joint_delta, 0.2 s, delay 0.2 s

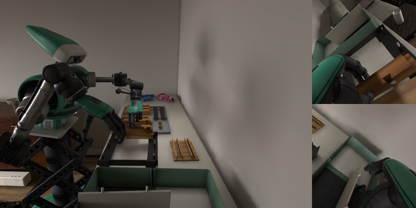R joints 16 65 45 105 72 -106 -2, 400 -523 297, -1 0 -100, 100 -2 -1, 96, tips 15 -12 123, 21 106 124, 4 106 125, -13 107 122, -28 104 102. L joints 97 20 -86 92 102 -59 -25, 455 -114 148, 0 0 -100, 5 100 0, 25, tips 15 -27 124, 23 -67 125, 6 -67 125, -11 -43 56, -22 -42 51. Torso joints 204. Base. Camera 541 -1058 566, 4 95 -30, 100 -4 0

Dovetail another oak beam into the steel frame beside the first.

Rt500500500i500500500r500500500 L488508503505495515479485t502481494i499510497m500509497r500500500l501501500 B500500500
